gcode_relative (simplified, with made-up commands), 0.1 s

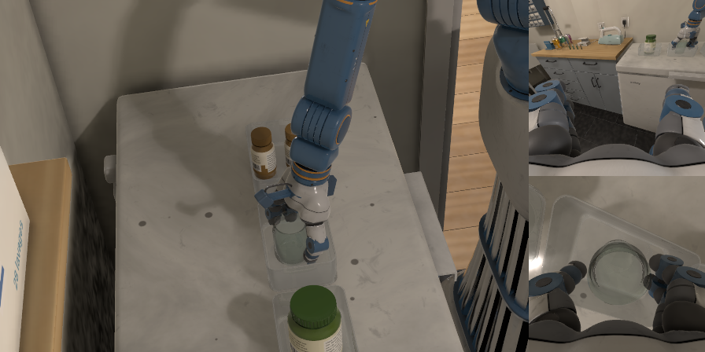R 200 -572 55, 8 -24 -97, -94 -33 0, 73, tips 0 -49 116, 15 47 117, -15 47 117. L 395 89 190, 36 -92 -15, -93 -36 -6, 115, tips 0 72 116, 15 -71 117, -15 -71 117. Camera 1153 -647 1101, -72 2 -69, 12 99 -8

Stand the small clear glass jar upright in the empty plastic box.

T1 G91 G1 X-0.1 Y0.0 Z9.0 A0.0 B0.0 C0.0 S74.2
